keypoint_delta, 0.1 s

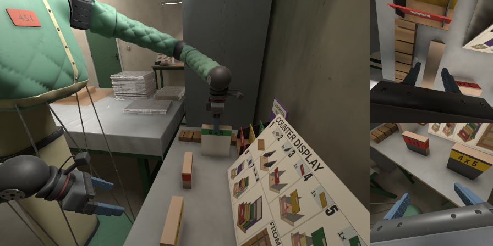R -216 393 339, 62 71 33, 57 -12 -82, 110. L 125 341 660, 2 99 10, -20 10 -97, 52. Base. Camera 500, -2 44 90, 100 4 0

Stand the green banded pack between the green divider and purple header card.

R500500500 L502499507496498487496505488 B500500500
